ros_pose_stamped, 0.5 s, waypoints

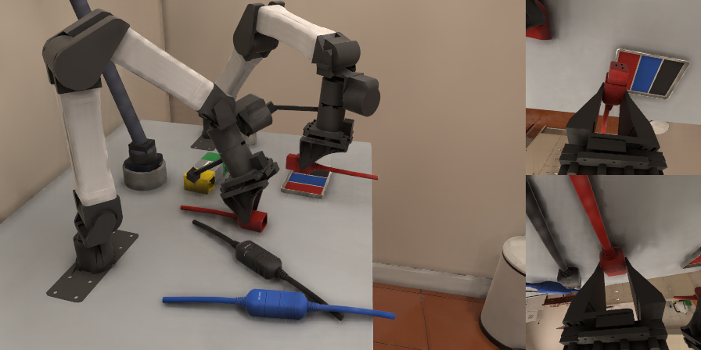R 289 -104 826, 50 -5 -86, 8 100 -1, 37. L 372 49 887, -4 -7 -100, 7 99 -8, 29. Camera 523 -865 1358, -23 85 -48, 96 27 2
right_pose: {position: {x: 0.2886, y: -0.1038, z: 0.8265}, orientation: {x: 0.038, y: 0.964, z: -0.018, w: 0.262}}
right_gripper: {position: 0.0370}
left_pose: {position: {x: 0.3720, y: 0.0494, z: 0.8871}, orientation: {x: -0.034, y: -0.999, z: 0.037, w: 0.021}}
left_gripper: {position: 0.0292}

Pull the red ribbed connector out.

right_pose: {position: {x: 0.2926, y: -0.1021, z: 0.8264}, orientation: {x: 0.036, y: 0.962, z: -0.013, w: 0.271}}
right_gripper: {position: 0.0272}
left_pose: {position: {x: 0.3733, y: 0.0619, z: 0.8697}, orientation: {x: -0.030, y: -0.999, z: 0.003, w: 0.012}}
left_gripper: {position: 0.0195}
